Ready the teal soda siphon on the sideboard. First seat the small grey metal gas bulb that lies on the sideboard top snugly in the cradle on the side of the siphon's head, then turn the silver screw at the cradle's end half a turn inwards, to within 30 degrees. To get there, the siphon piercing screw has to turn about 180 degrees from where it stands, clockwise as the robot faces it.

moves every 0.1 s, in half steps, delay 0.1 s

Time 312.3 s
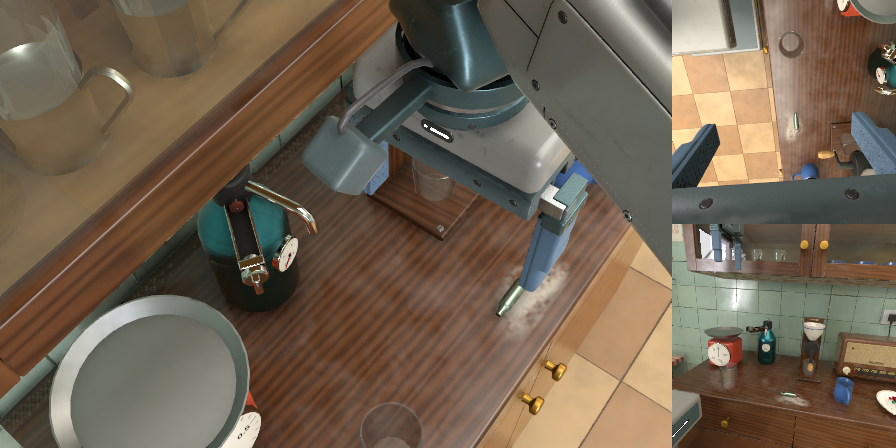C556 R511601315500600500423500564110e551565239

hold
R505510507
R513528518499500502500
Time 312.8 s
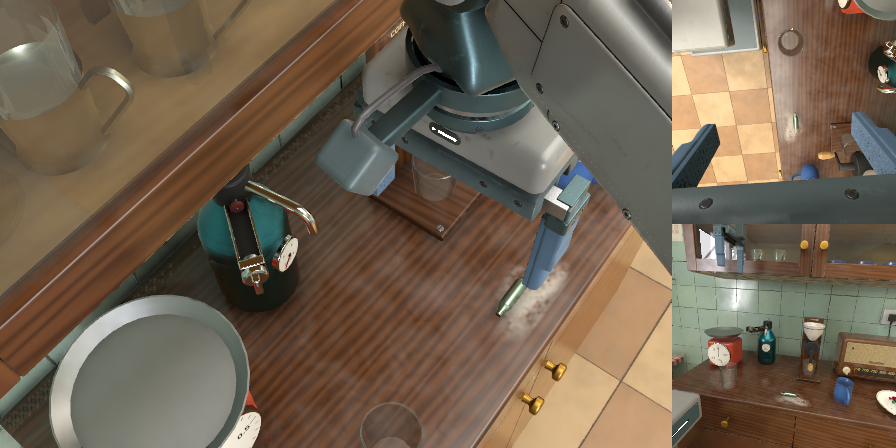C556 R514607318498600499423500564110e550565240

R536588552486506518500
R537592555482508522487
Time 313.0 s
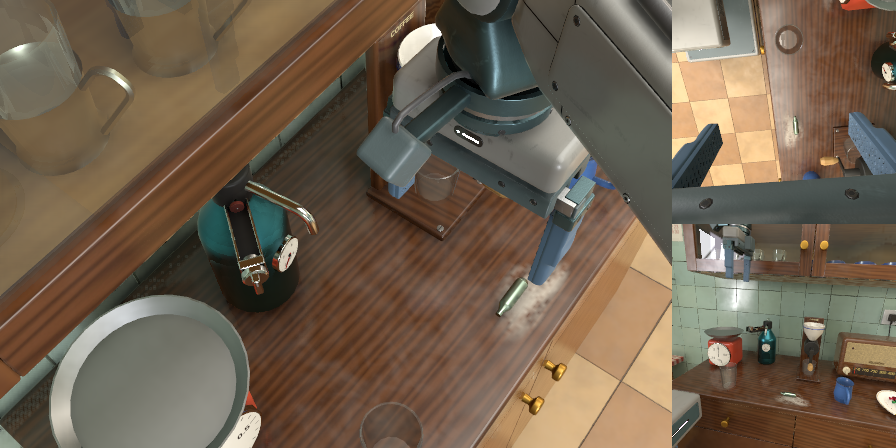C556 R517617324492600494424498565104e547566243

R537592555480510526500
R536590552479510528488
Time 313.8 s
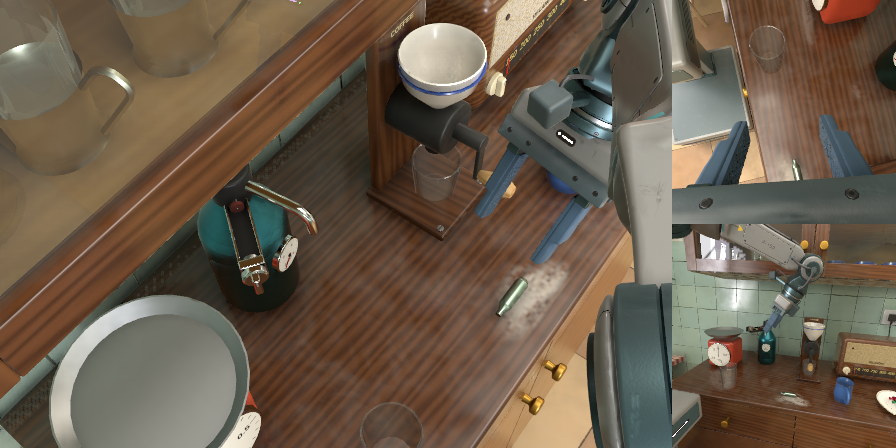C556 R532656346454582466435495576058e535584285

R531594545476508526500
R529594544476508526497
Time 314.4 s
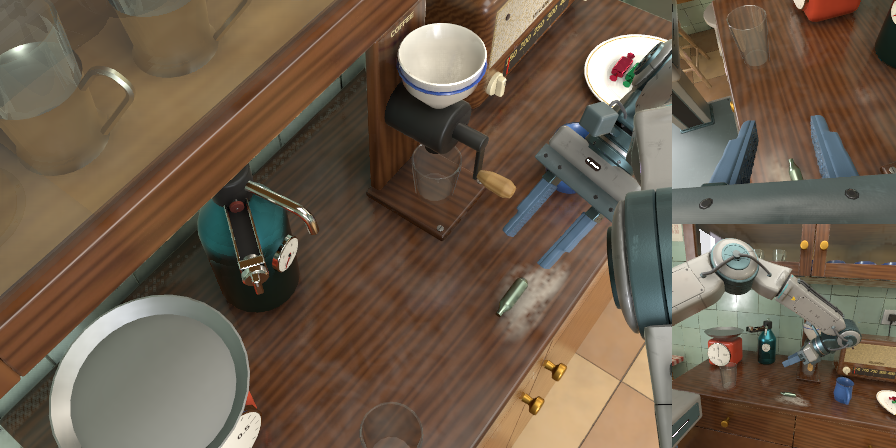C556 R542687360435558452441500581044e553614314

R515572523499502502500e527562532
R511550514
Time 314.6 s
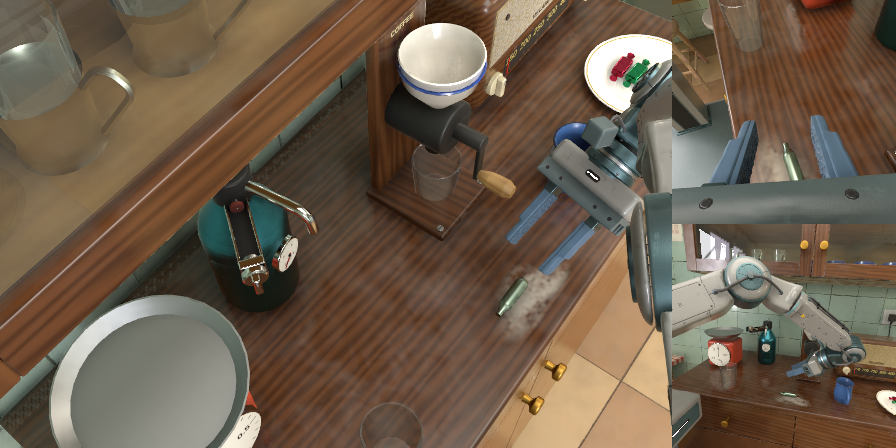C556 R543695363434557452441500581044e557621317

R505526507
R502510501
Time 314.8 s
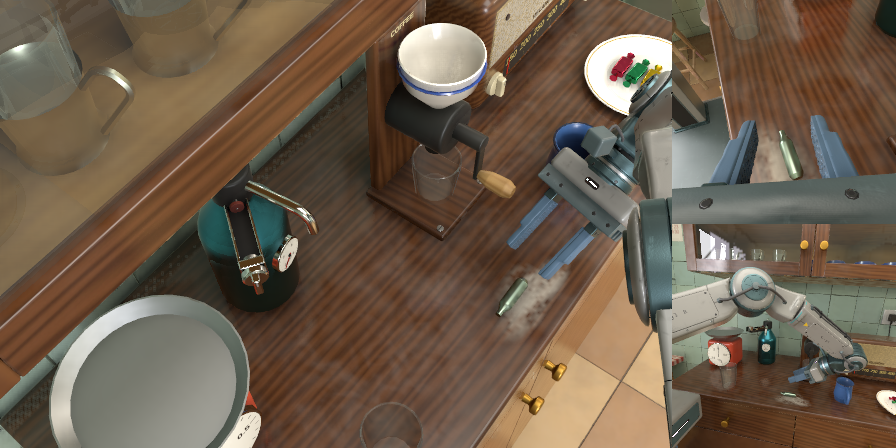C556 R544698363434557452441500581044e557623319

R500502500500500500500
hold
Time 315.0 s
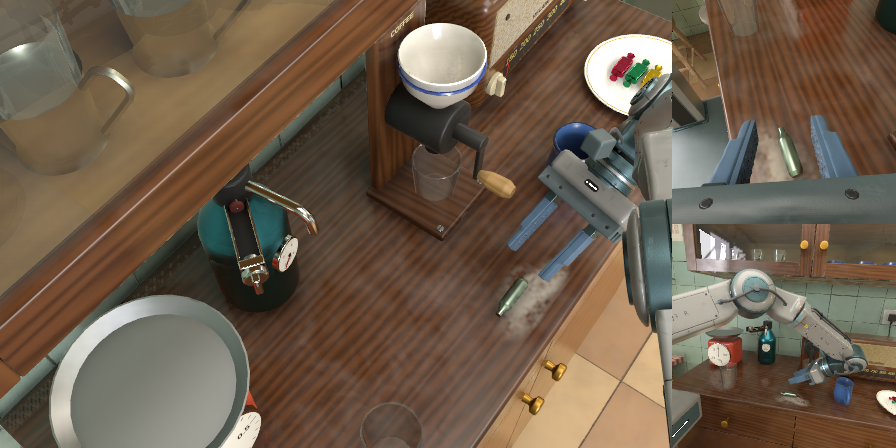C556 R544699363434557452441500581044e557624319

hold
R499508497
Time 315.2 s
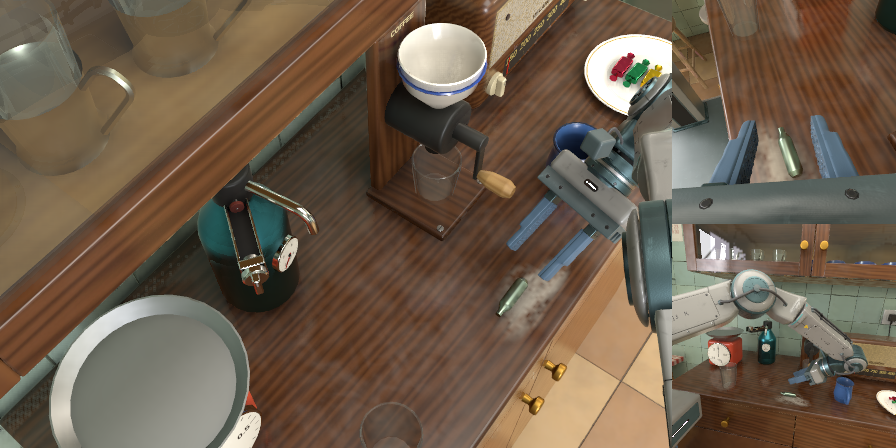C556 R544699364434557452441500581044e557624319

R494524495500502500496
R488546494500506500500
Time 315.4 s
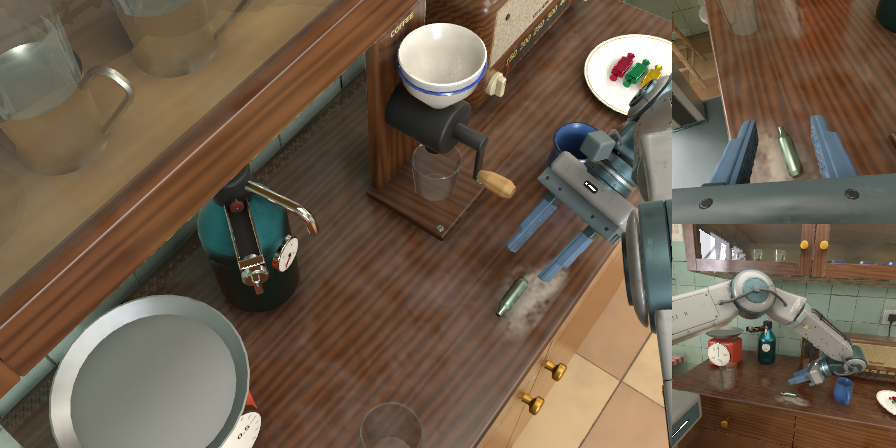C556 R544701363433557452442500581040e557625319

R486562493500508500500
R488564492500508500500
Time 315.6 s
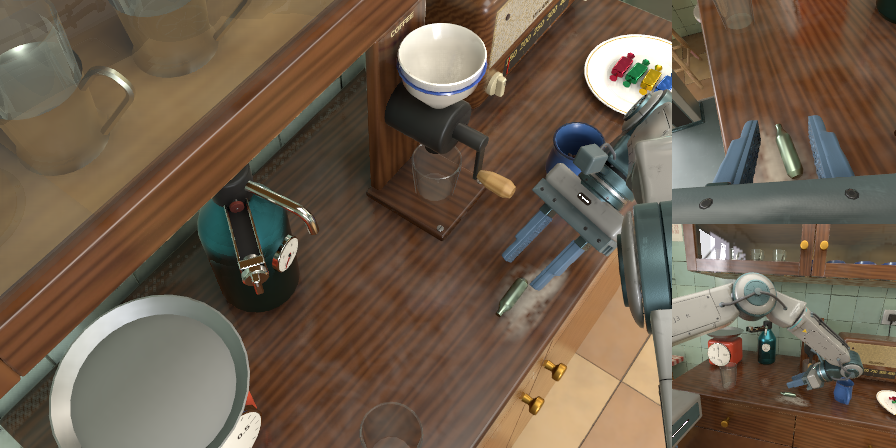C556 R542708362432557454444500583040e557627320

R492556494
R496542498
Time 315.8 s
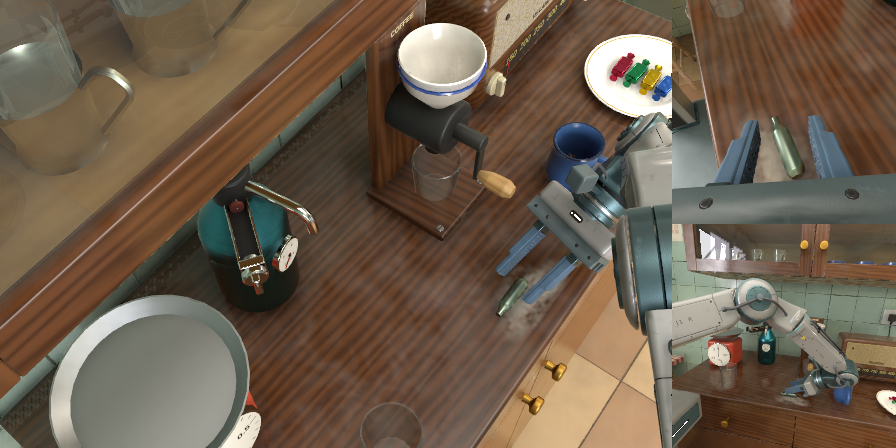C556 R541715362431557455446500584040e557629321

R498528499
R500514500
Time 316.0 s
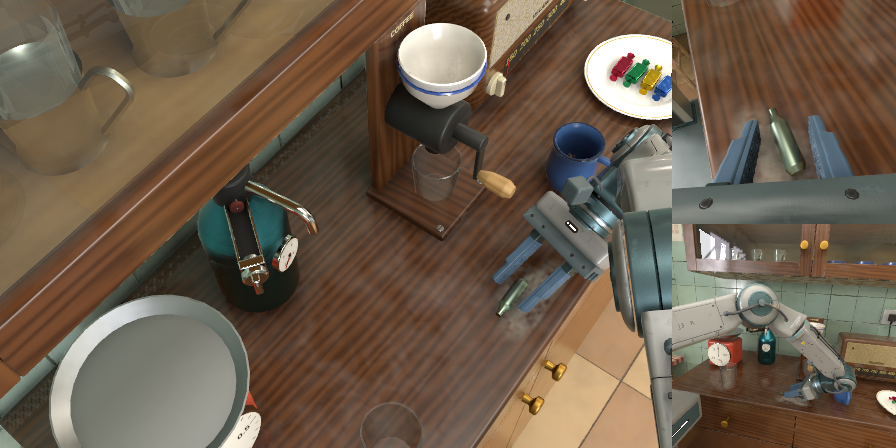C556 R541717362431557455446500584040e557631321

hold
hold
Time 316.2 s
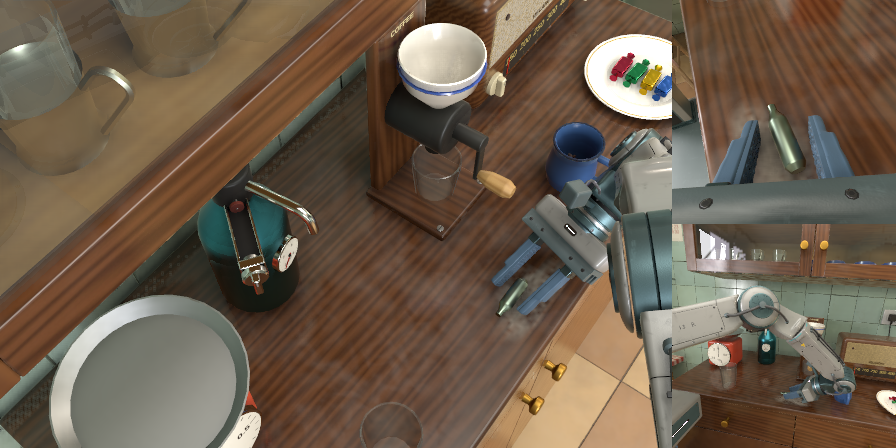C556 R541718362431557455446500584040e557632322

R500500500500500500460
hold
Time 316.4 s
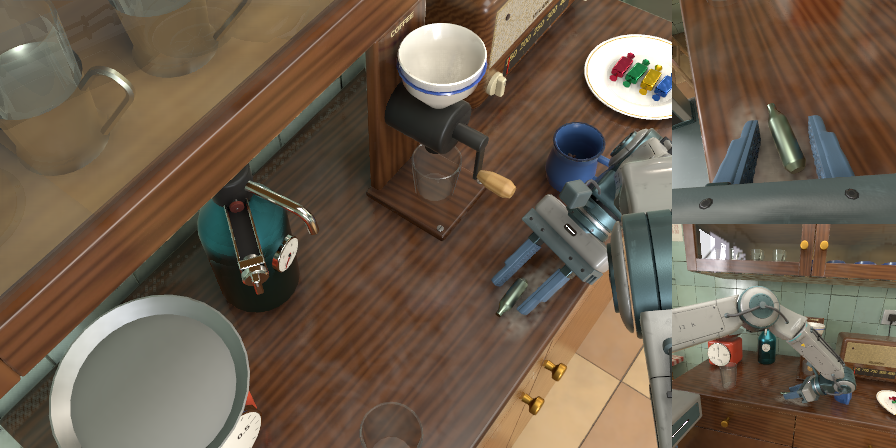C556 R541718362431557455446500584023e557632322

hold
hold
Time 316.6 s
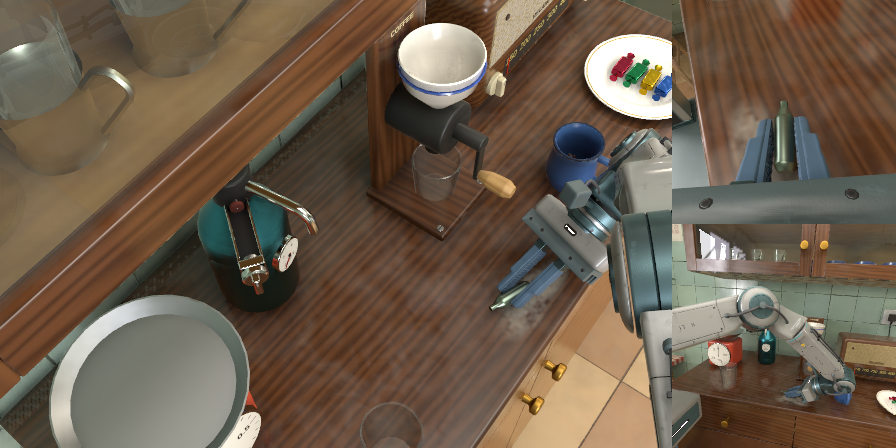C556 R541718362431557455446500584017e557632322

hold
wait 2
Re518492496
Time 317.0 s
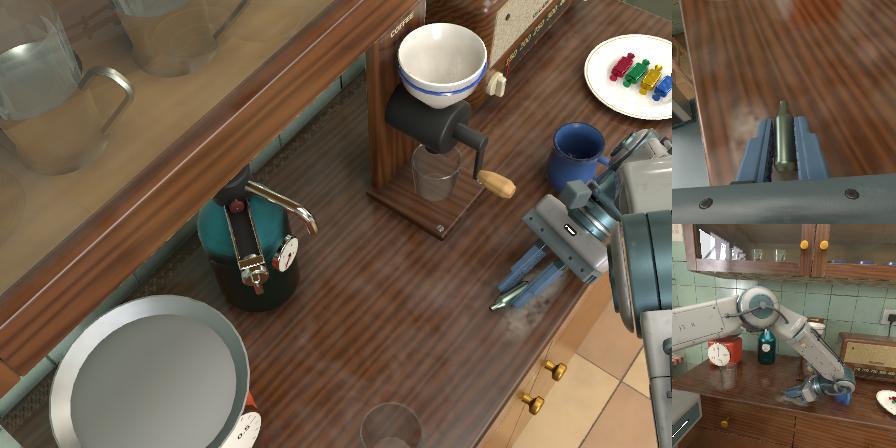C556 R541718362431557455446500584017e557632322

Re541488494
Re551488492
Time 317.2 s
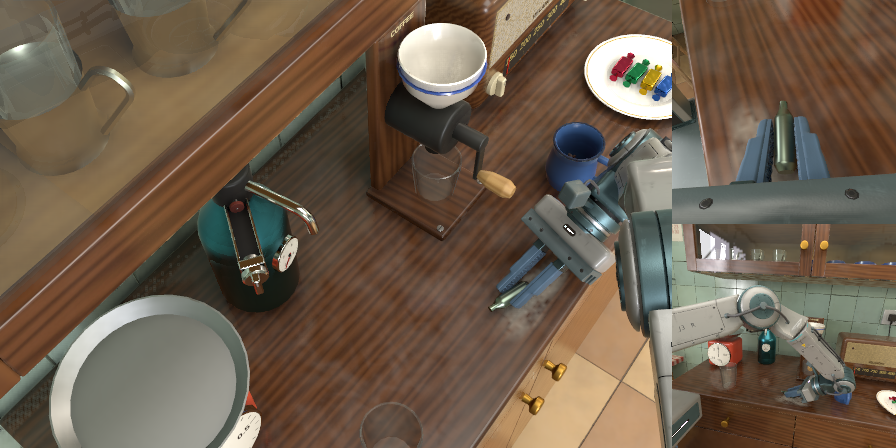C556 R541718362431557455446500584017e561631321

R500498500e554490492
R500498500e556494491
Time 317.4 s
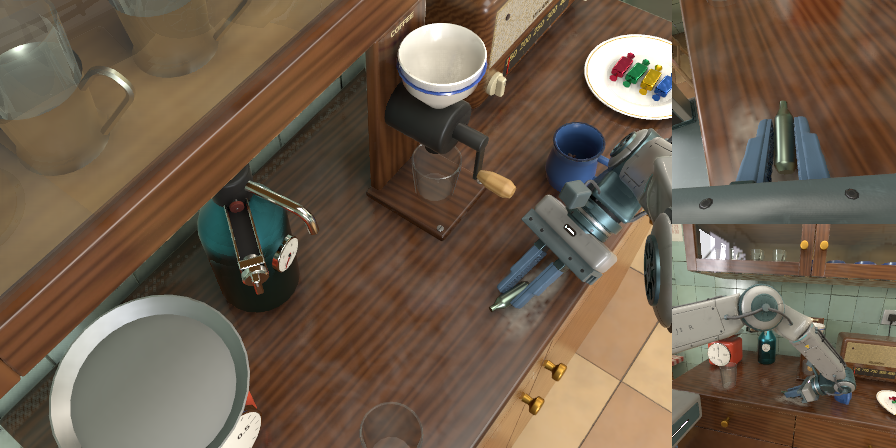C556 R541718362431557455446500584017e567630320

Re557498489
Re555502490
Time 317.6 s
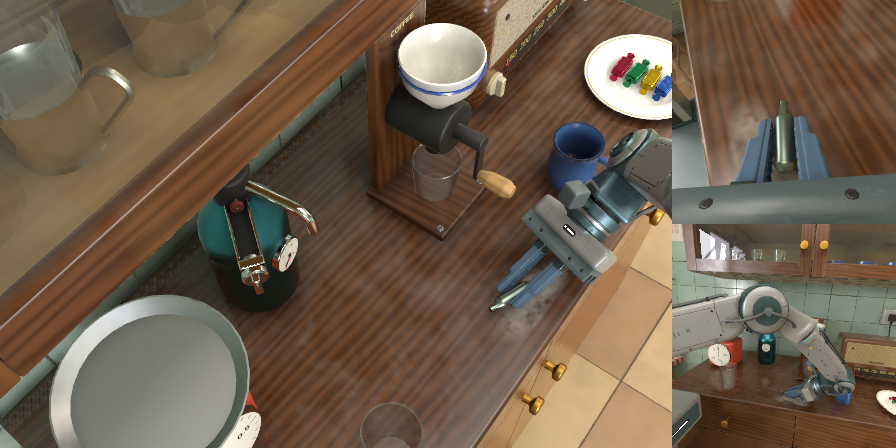C556 R541718362431557455446500584017e573630319

R500498500e552506491
Re553510489
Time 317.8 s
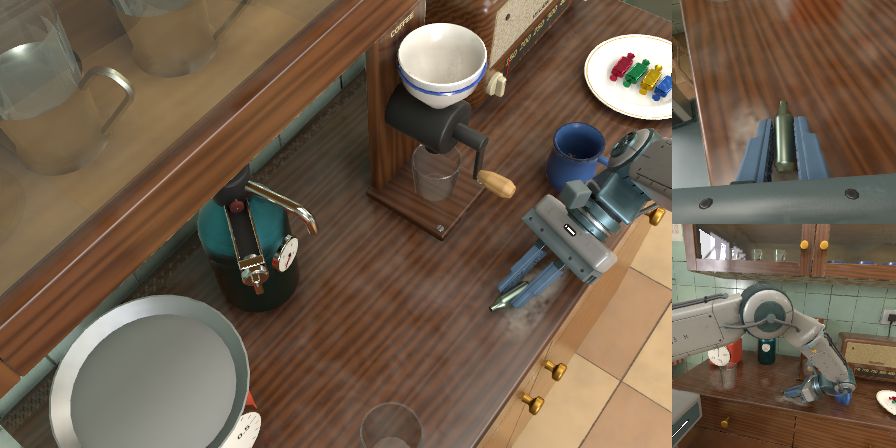C556 R541718362431557455446500584017e579630319

R500498500e551512488
Re550518490
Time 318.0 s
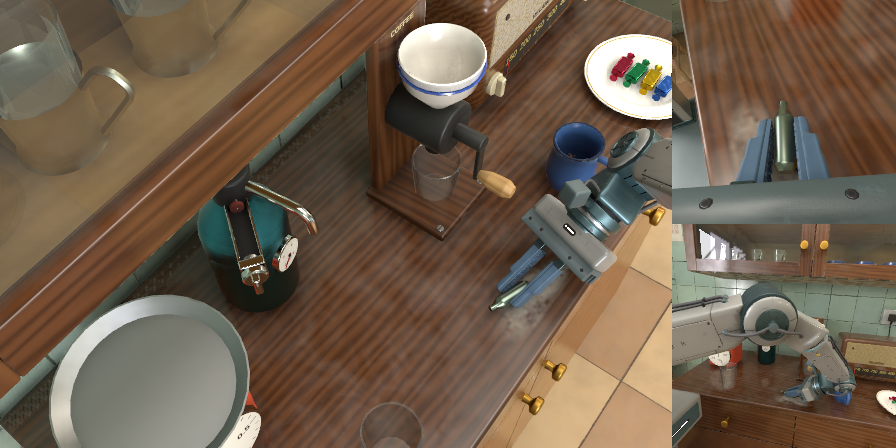C556 R541718362431557455446500584017e584632317

R500490500e542510488
R502468501e524490488
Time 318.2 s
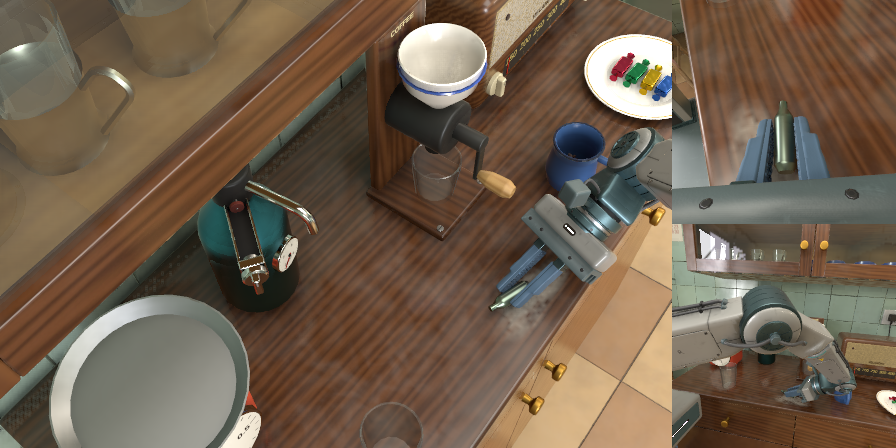C556 R541717362431557455446500584017e589633316

R500438496
R499406488
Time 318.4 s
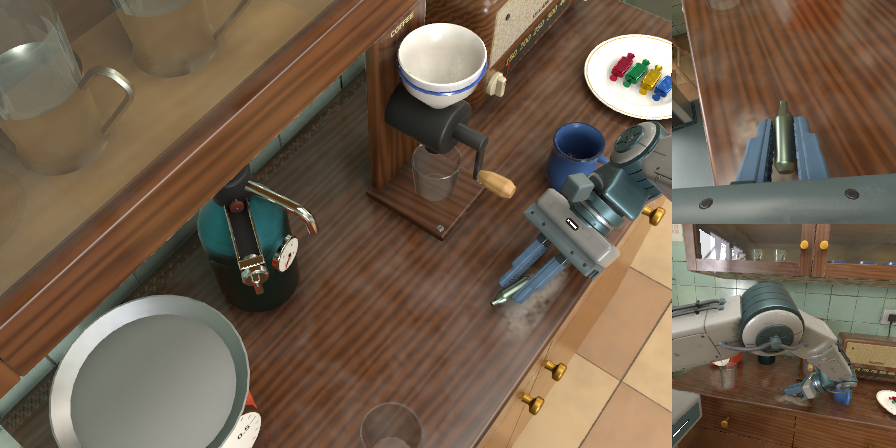C556 R541711361431557455446500584017e590629315

R500384482500502500500
R501378476501506498500
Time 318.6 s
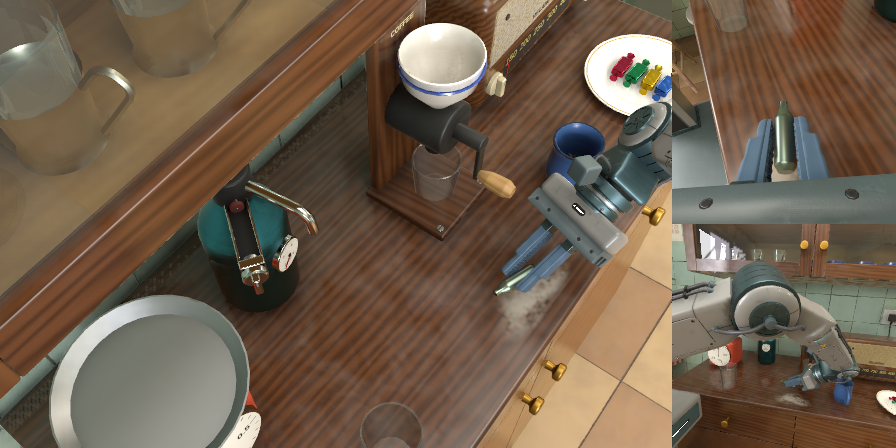C556 R541699360431558456447500585017e590620311

R498384472500518491500
R491394473501542480500
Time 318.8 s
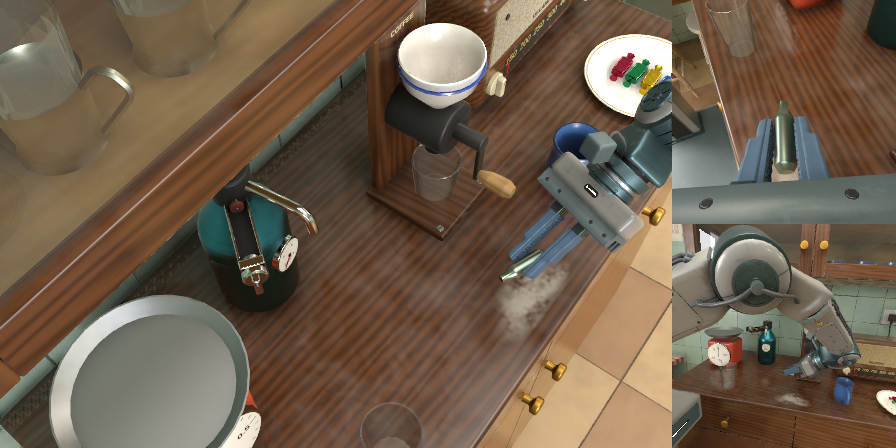C556 R541687357430560461452501587017e590608304

R479404476503564472500
R464416479503576472500
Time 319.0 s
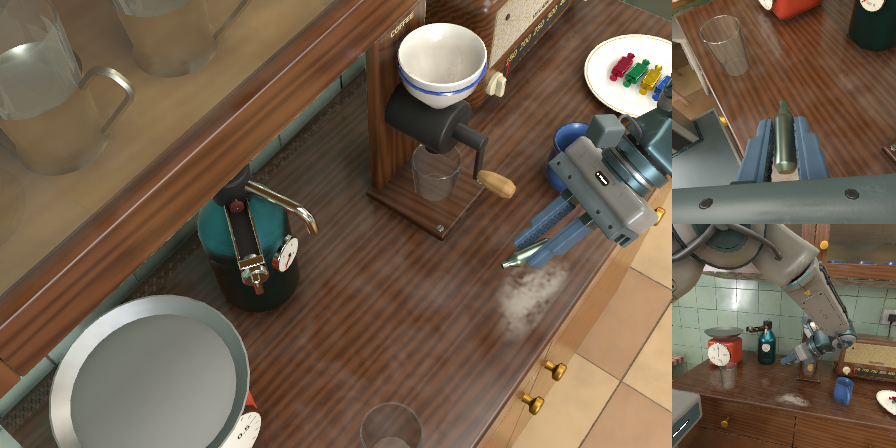C556 R539676354429567478473504596017e586593292

R447428484503582477500
R431440490505586482500
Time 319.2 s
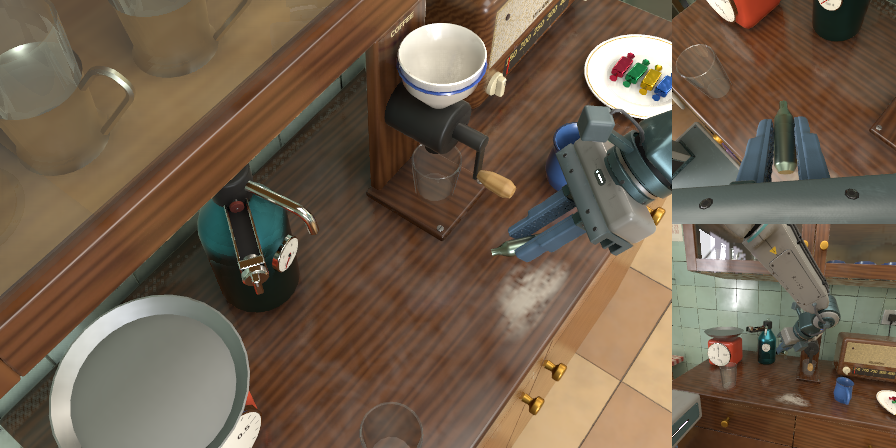C556 R533668353432573500504504600017e579580278

R422450489507588490500
R419460492511588497500
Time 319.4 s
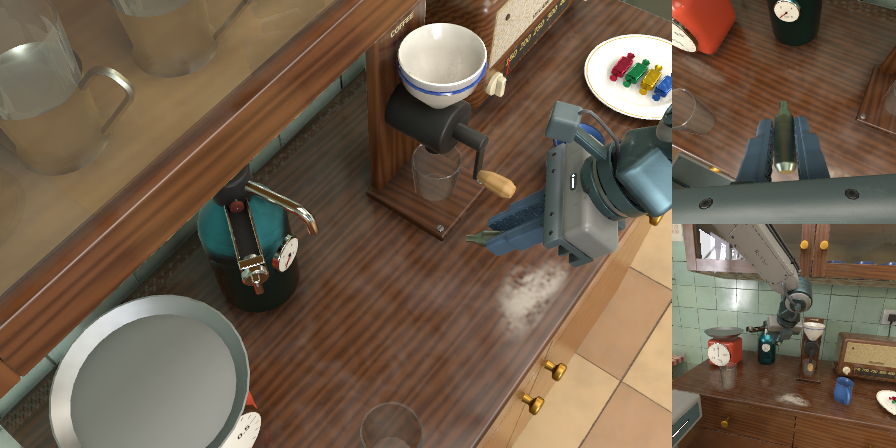C556 R525663351439576523536501593017e569571264

R419468497514584503500
R420472498516580508500
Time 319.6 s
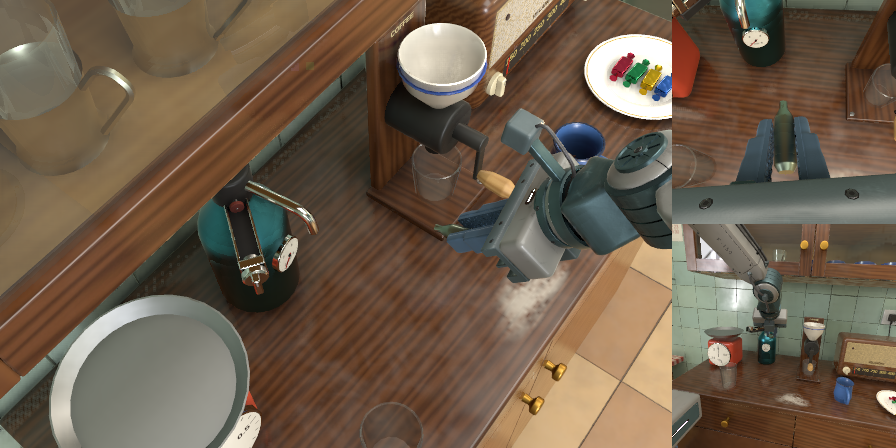C556 R516659351449574545563497578017e561567253

R428476497517572511500
R443484498513554509500e494496486
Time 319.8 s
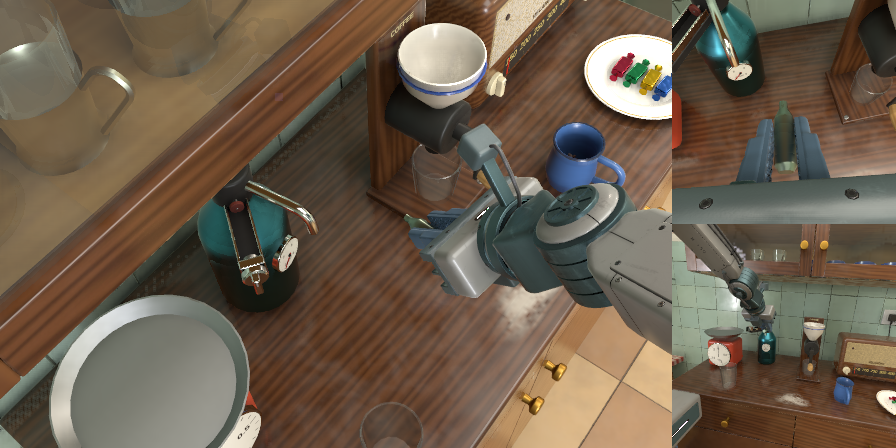C556 R507656350460568561582496557017e557566247

R454486501511538510500e507502508
R461484507512530511500e501504516
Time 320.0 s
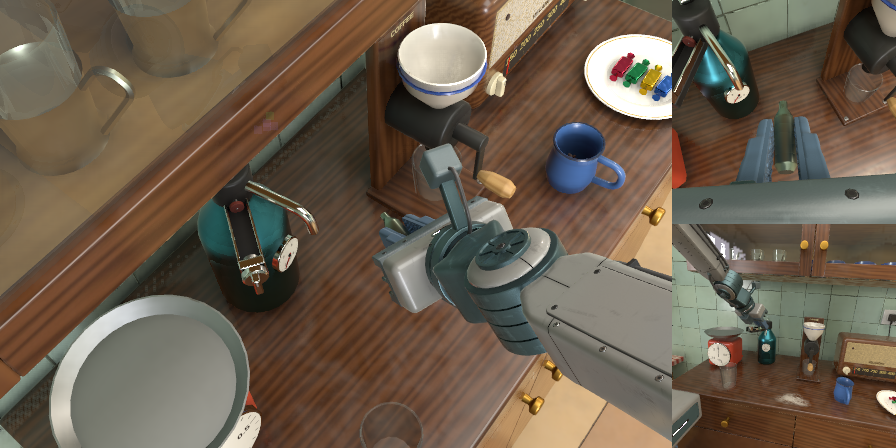C556 R502655351469564571591497542017e557566248

R453486503511526510500
R445488501510524507500
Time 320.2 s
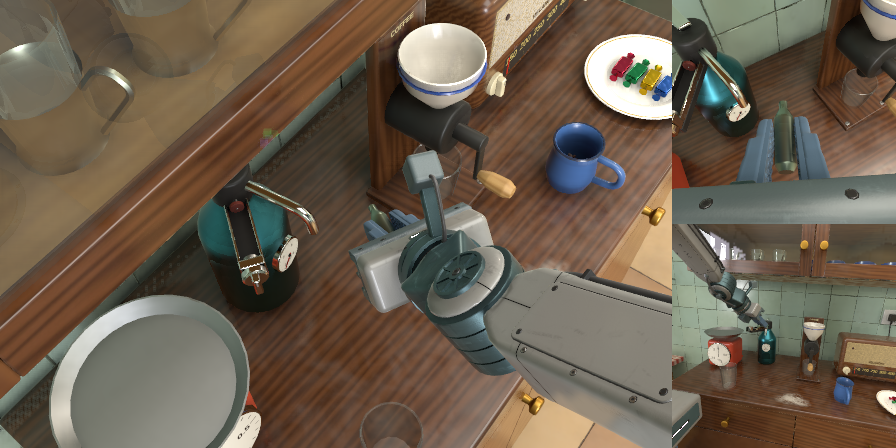C556 R498654351473561575594498535017e557566250

R428492504506516505500
R419496506504508505500
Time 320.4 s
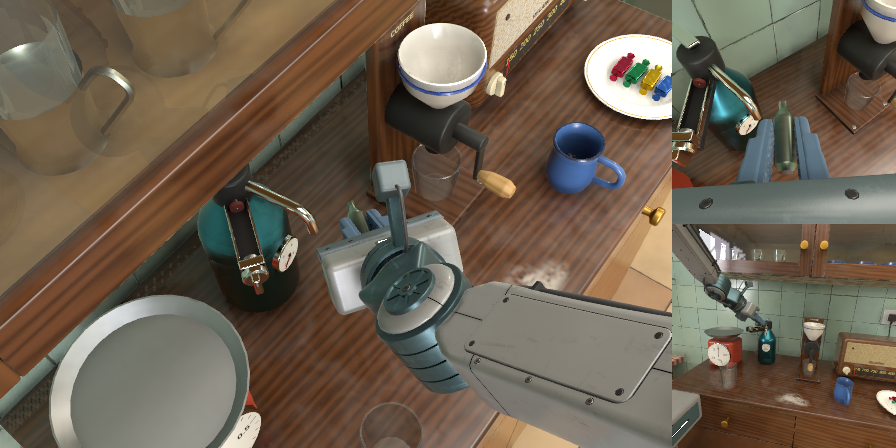C556 R491653351477558578596500529017e556568256

R432500506502504501500
R457500505
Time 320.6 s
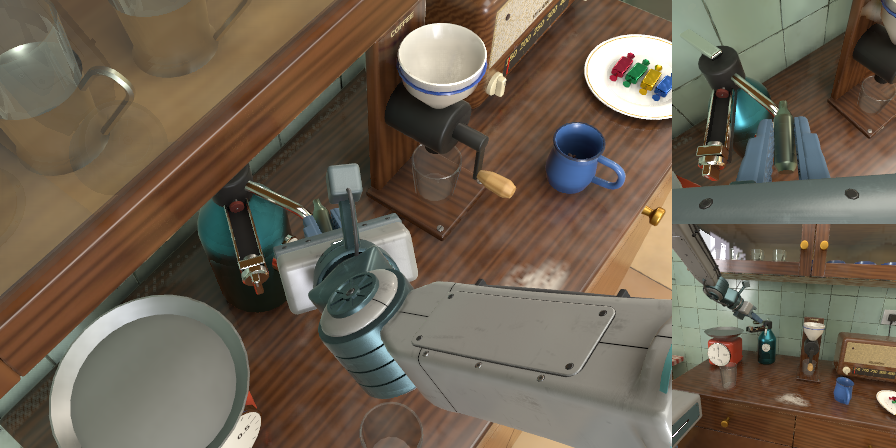C556 R483653352478558579596500527017e555570263

R481500502
hold
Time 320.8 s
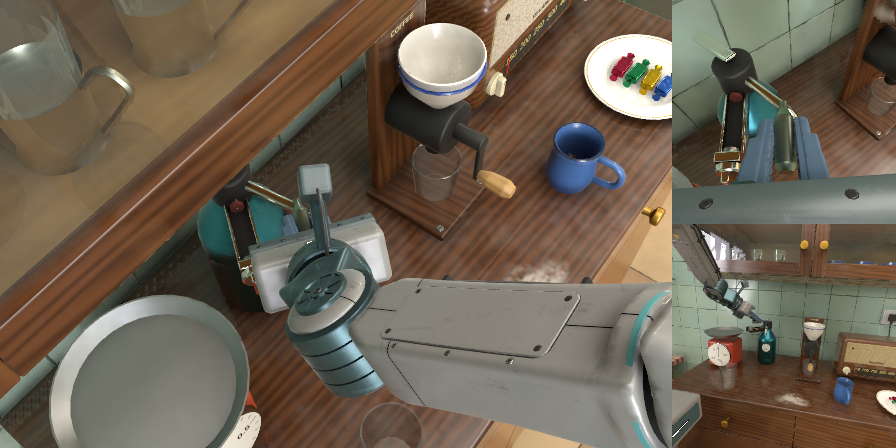C556 R480653352478558579596500527017e554571265

hold
hold
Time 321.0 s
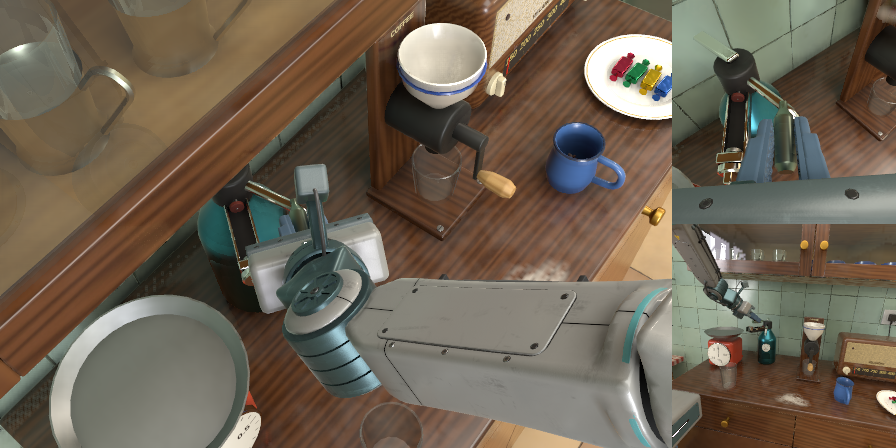C556 R480653352478557579596500527017e554571265

hold
R478502509
R453508517
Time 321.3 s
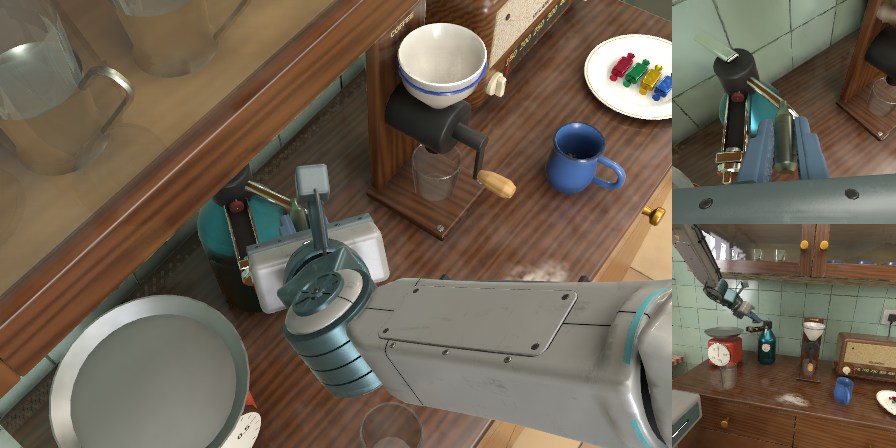C556 R479653352478557579596500527017e553571267

R433520526
R425526529
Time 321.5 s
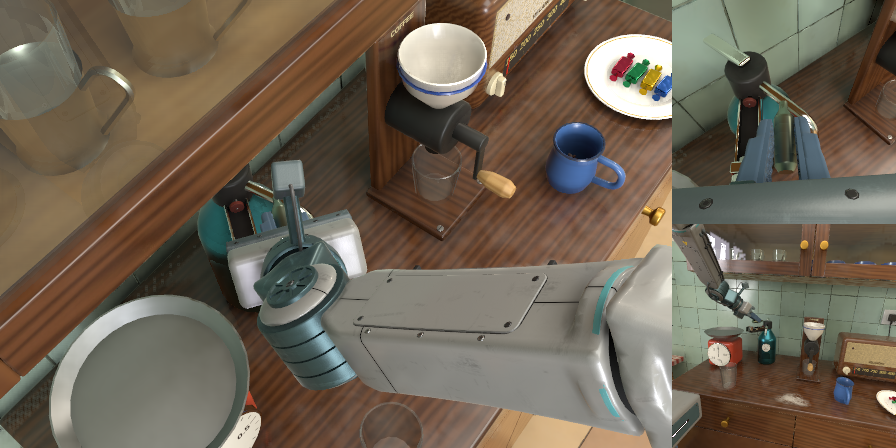C556 R472655355478558579596500527017e551575274

R443528520502498501500
R468528510
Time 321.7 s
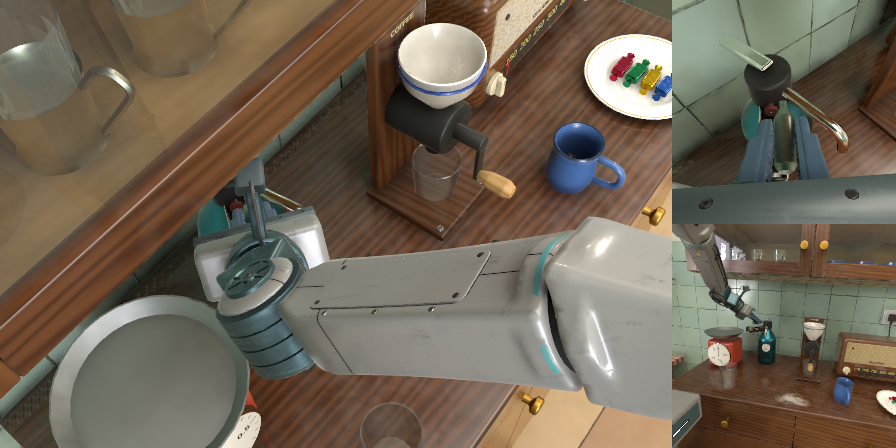C556 R465659358478558579596500527017e547580281

R489516503
hold
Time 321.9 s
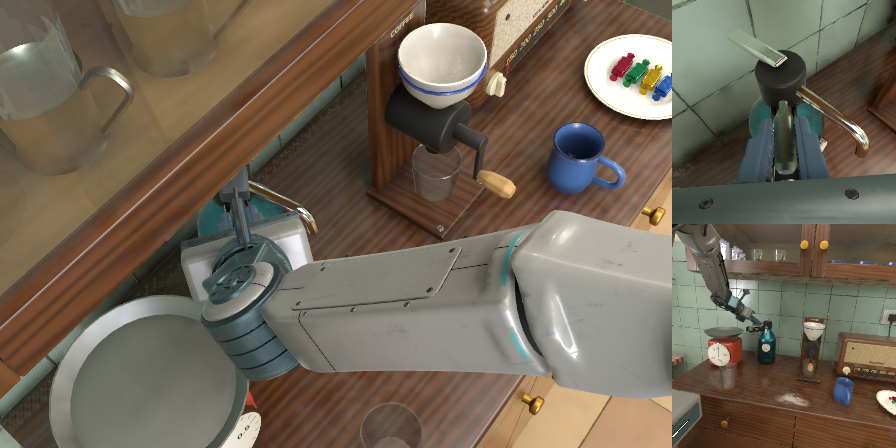C556 R463661358477557579596500528017e546581284

hold
R501498498
hold
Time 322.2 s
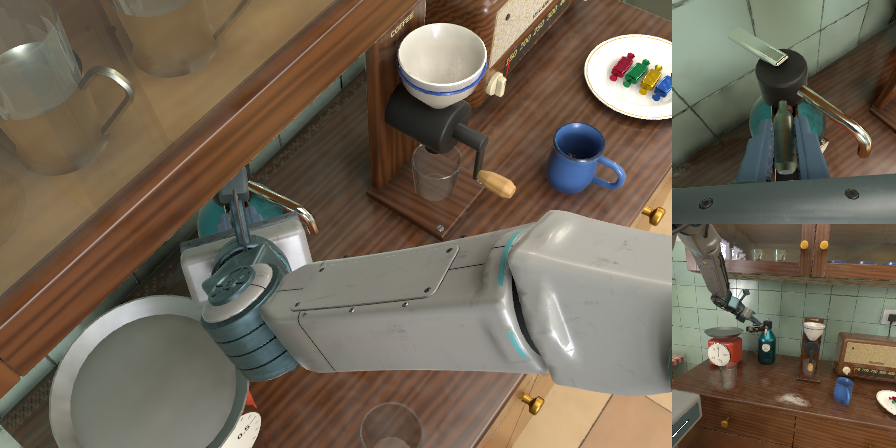C556 R463661358477557579596500528017e546581283

hold
R501502498
R502506496
R502510496498502499500
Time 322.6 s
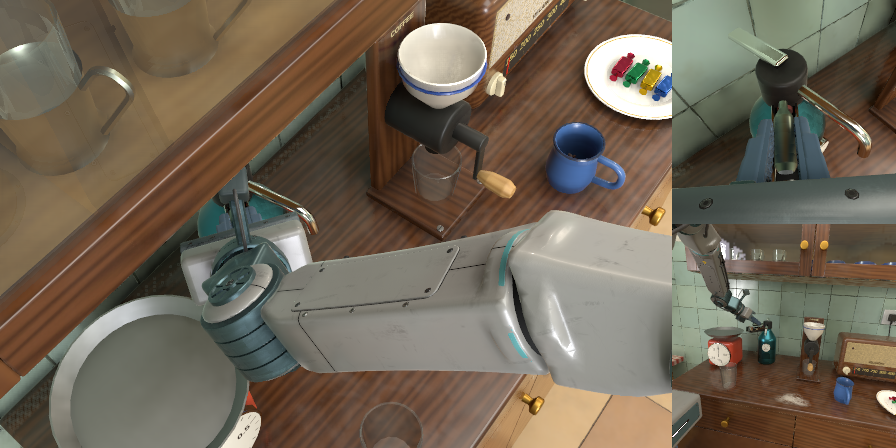C556 R463661358477557579596500528017e546581284

R501512498
R500510500500500500500
